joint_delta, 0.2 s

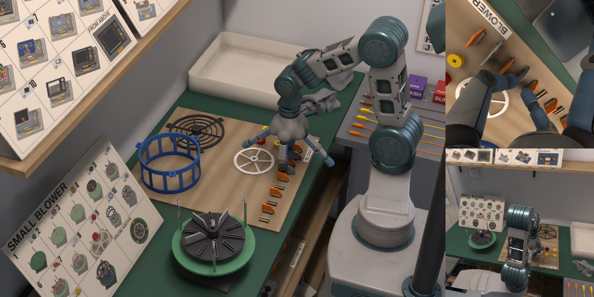R joints 83 -75 7 129 0 44 -98, 370 -202 916, 0 1 -100, -1 100 1, 12, tips 0 -16 157, 124 0 138, 0 16 158, -124 0 138. Torso joints 591. Base. Camera -26 1258 2218, 29 -71 -64, -93 -36 -2

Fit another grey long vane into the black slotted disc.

R498498503504503491503501t500500500m500501500r500500500 B500500500
